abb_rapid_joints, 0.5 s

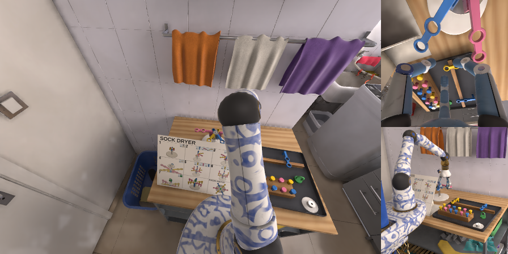R joints -29 40 -43 102 34 54 20, 520 -17 151, -3 2 -100, 65 -76 -3, 40, tips 0 -28 147, 24 14 147, -24 14 147. Torso joints 595. Base. Camera 17 164 798, 66 11 -74, 17 -99 0
MoveAbsJ [-29.1,39.9,-43.3,101.6,34.0,54.3,20.0], vmax, fine, tool0;
g_MoveTo 40.3;
Set_thumb [0.0,-28.3,146.6];
Set_index [24.0,14.4,146.7];
Set_middle [-24.4,14.1,146.8];
Set_torso [594.9];
Set_base [0.0,0.0,0.0];

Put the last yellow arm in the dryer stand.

MoveAbsJ [-19.6,55.9,-46.7,91.1,48.1,55.1,47.0], vmax, fine, tool0;
g_MoveTo 40.6;
Set_thumb [0.0,-28.6,146.6];
Set_index [24.3,14.7,146.7];
Set_middle [-24.8,14.2,146.7];
